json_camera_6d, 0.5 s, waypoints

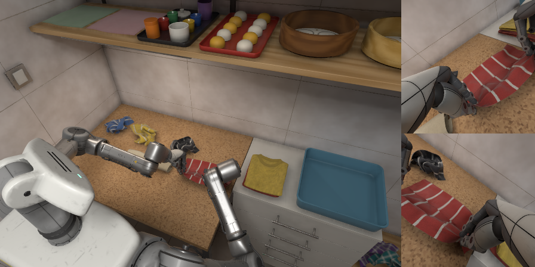R 104 219 1136, -7 75 66, 25 -63 74, 0, tips 17 42 135, 26 55 135, 7 54 136, -11 47 60. L -91 177 1190, 12 78 61, -50 58 -65, 0, tips 16 -39 137, 26 -54 136, 6 -53 136, -11 -46 60. Base. Camera 1806, -5 -72 -69
{"right": {"position": [0.104, 0.219, 1.136], "rotation": [-0.966, -0.217, 0.142, 0.249, -0.625, 0.740], "gripper": 0.000, "thumb": [0.017, 0.042, 0.135], "index": [0.026, 0.055, 0.135], "middle": [0.007, 0.054, 0.136], "ring": [-0.011, 0.047, 0.060]}, "left": {"position": [-0.091, 0.177, 1.190], "rotation": [0.857, 0.230, -0.461, -0.502, 0.576, -0.645], "gripper": 0.000, "thumb": [0.016, -0.039, 0.137], "index": [0.026, -0.054, 0.136], "middle": [0.006, -0.053, 0.136], "ring": [-0.011, -0.046, 0.060]}, "base": [0.000, 0.000, 0.000]}

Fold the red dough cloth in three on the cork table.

{"right": {"position": [0.115, 0.203, 1.143], "rotation": [-0.948, -0.282, 0.146, 0.283, -0.547, 0.788], "gripper": 0.000, "thumb": [0.019, 0.063, 0.127], "index": [0.023, 0.046, 0.133], "middle": [0.005, 0.045, 0.131], "ring": [-0.011, 0.046, 0.060]}, "left": {"position": [-0.087, 0.147, 1.197], "rotation": [0.860, 0.182, -0.477, -0.500, 0.485, -0.717], "gripper": 0.000, "thumb": [0.020, -0.065, 0.127], "index": [0.023, -0.045, 0.132], "middle": [0.005, -0.042, 0.131], "ring": [-0.011, -0.046, 0.060]}, "base": [0.000, 0.000, 0.000]}
